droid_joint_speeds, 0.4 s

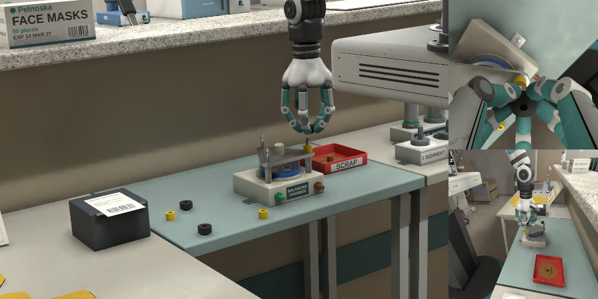R joints 5 38 116 0 26 -167, 518 -39 151, -1 0 -100, -96 30 1, 22, tips 0 -18 146, 18 -5 146, 12 16 146, -11 16 147, -18 -6 146. Torso joints 799. Base. Camera -678 972 532, 81 -53 -26, -56 -82 -6

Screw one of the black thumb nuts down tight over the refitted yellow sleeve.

[-0.01, 0.04, -0.02, 0.03, -0.01, -0.04, 0.96, 0.000, 0.000, 0.000, 0.000, 0.000, 0.000, 0.000, 0.000, 0.000, 0.000, 0.000, 0.000, 0.000, 0.000, 0.000, 0.000, 0.000, 0.000, 0.000]
